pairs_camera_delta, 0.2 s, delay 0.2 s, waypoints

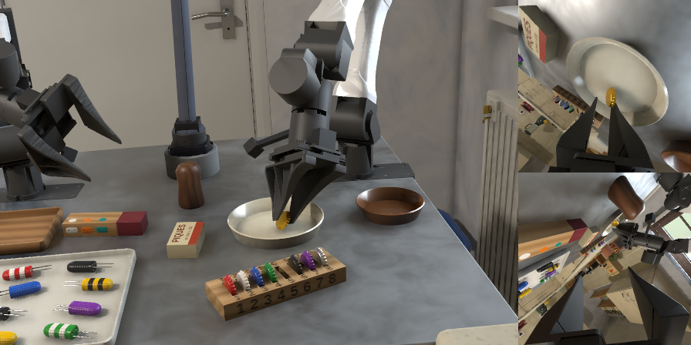R -244 -23 975, 87 37 -34, 49 -75 45, 75. L 37 62 936, -11 97 -23, 85 21 48, 24. Camera 434, -7 -93 -37

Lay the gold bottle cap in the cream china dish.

L: position x=+2 y=-14 z=+1 rotation rx=+0.7 ry=+0.2 rz=-0.4 grip=+37
